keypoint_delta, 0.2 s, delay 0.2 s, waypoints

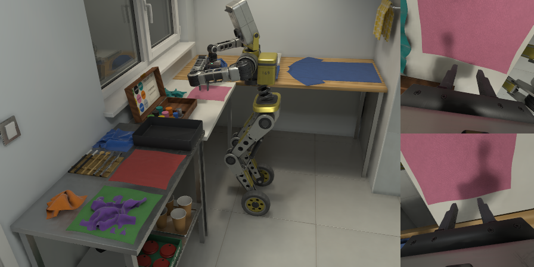R 54 873 2527, 0 100 0, -96 0 28, 46. L -20 879 2283, 0 100 0, 97 0 -26, 45. Base. Camera 959, -3 48 88, 100 5 0

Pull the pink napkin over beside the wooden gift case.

R500525501500500500500500496 L505520510500500500500500500 B499500500
